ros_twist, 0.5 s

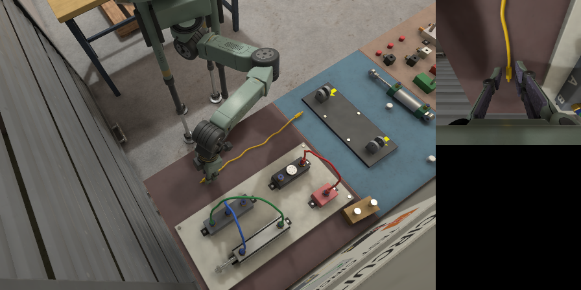R 760 -117 34, 3 -14 -99, 97 23 0, 27. Base. Camera 1121 -121 960, -44 7 -90, 33 94 -9

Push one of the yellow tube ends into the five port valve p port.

twist: {linear: {x: -0.001, y: 0.000, z: -0.021}, angular: {x: 0.00, y: 0.00, z: 0.00}}
gripper: {position: 0.000}
cmd_vel: {linear: {x: 0.000, y: 0.000}, angular: {z: 0.000}}
